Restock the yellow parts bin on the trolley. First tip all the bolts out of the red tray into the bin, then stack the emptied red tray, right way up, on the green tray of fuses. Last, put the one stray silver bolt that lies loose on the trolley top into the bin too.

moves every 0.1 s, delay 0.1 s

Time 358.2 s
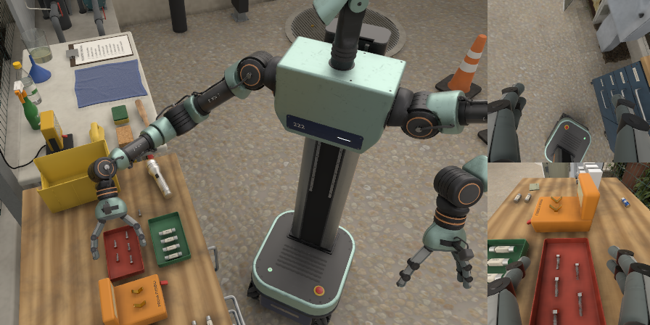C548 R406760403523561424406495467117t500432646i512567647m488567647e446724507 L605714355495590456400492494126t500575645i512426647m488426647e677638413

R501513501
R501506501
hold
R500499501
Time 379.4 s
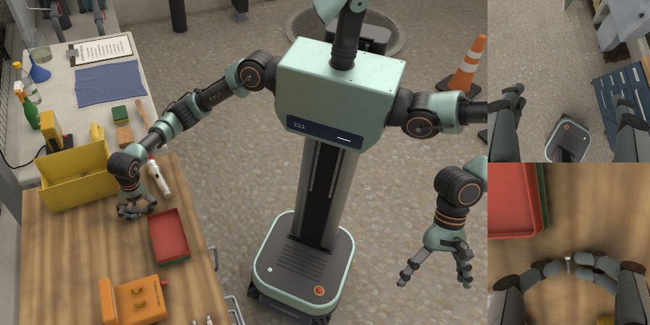C548 R411773444500600499406500467014t500484629i512515630m488516630e447725514 L605714355495590456400492494126t500575645i512426647m488426647e677638413

Rt500503500i500495500m500496500
Rt500504500i500495500m500496500
Ri500495500m500496500
R500500501t500499500i500501500m500496500
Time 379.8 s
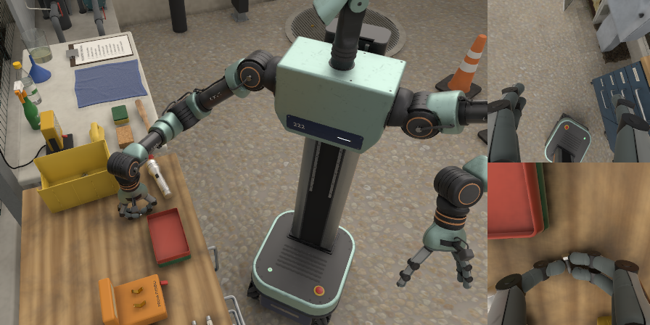C548 R411773444500600499406500467006t500487629i512509630m488511630e447725514 L605714355495590456400492494126t500575645i512426647m488426647e677638413

R500501501t500500499i500499499m500499500
Rt500503498i500498498m500499499
R501501501
Ri500497499
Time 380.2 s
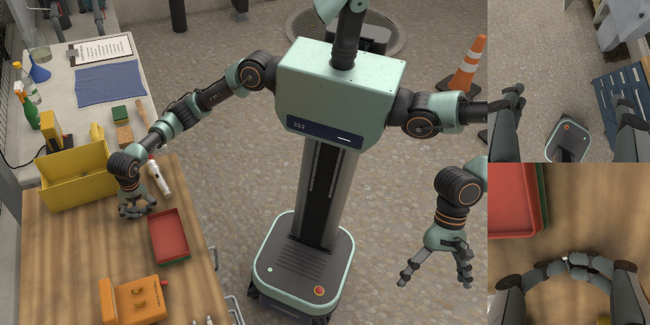C548 R411773444500600499406500467004t500487629i512508630m488509630e447725514 L605714355495590456400492494126t500575645i512426647m488426647e677638413

hold
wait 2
R497495502502501501500
R493489503503502501500
R491482503502506500500
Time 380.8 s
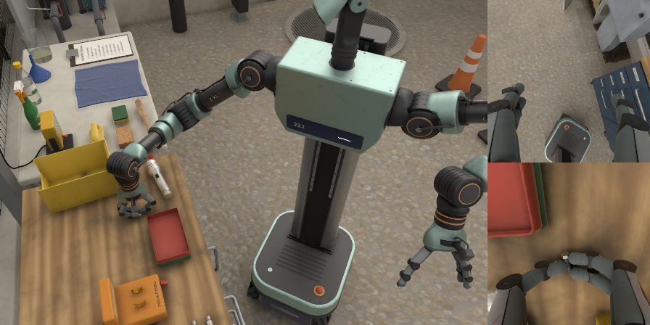C548 R410772444500600501405500468004t500488629i512508630m488510630e447725514 L605714355495590456400492494126t500575645i512426647m488426647e677638413

R491475502500510500500t500504498i500497499m500498499
R492471501497513499500m500497499
R492470502496515499500t500505498i500496499
R492469503495518498500i500495498m500496498
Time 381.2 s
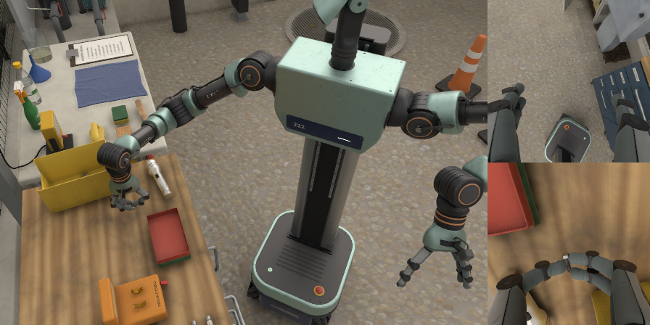C548 R406761444501600500401501483003t500488629i512508630m488509630e444720513 L605714355495590456400492494126t500575645i512426647m488426647e677638413

R491470504495518497500t500506497
R487470508496519496500
R482472511496519496500
R474473517497519497500
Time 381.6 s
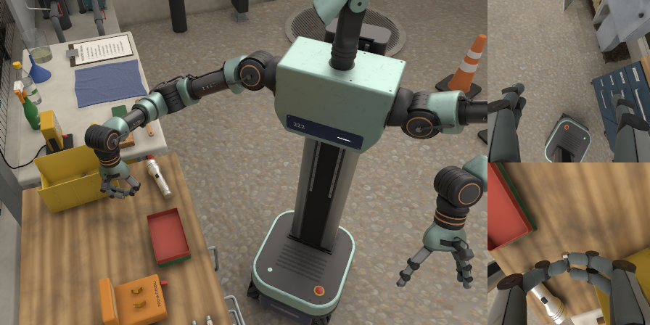C548 R402749446504600493401505510002t500488630i512508630m488508630e438709518 L605714355495590456400492495126t500575645i512426647m488426647e677638413

R467476522498518498500
R462480524498517500500
R461484524499517502500
R463487521498518503500
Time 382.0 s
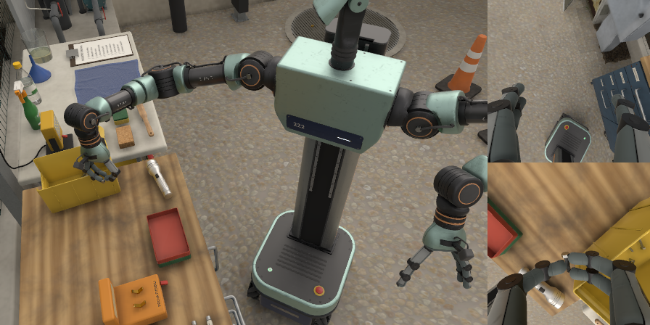C548 R387740455503599488407507536002t500488630i512508630m488508630e434697522 L605714355495590456400492495126t500575645i512426647m488426647e677638413

R469490515498518503500
R475491509497518504500
R481492503497518504500
R485493500496519504500
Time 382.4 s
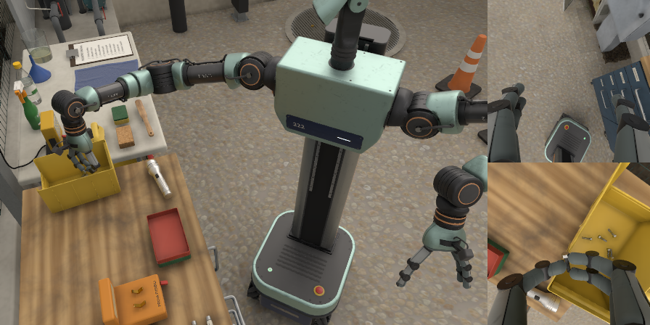C548 R373736460496599485420506559002t500488630i512508630m488508630e433693523 L605714355495590456400492495126t500575645i512426647m488426647e677638413

R488494497495519504500
R489494497495519504500
R491495496496518504500
R492496495495518504500
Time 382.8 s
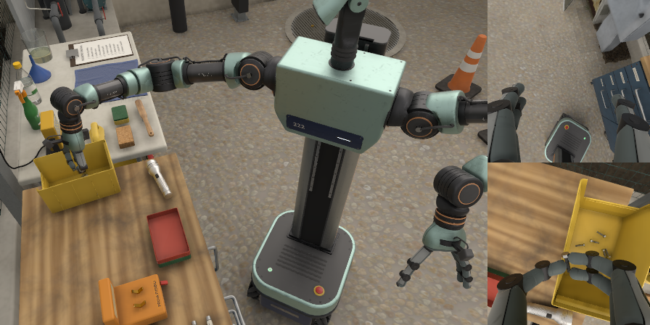C548 R367734459486597481439507579002t500488630i512508630m488508630e433692524 L605714355495590456400492494126t500575645i512426647m488426647e677638413

R492497495495519504500
R491499497495519504500t500506496i500494498m500497500
R491502498495518505500
R490506501496518505500
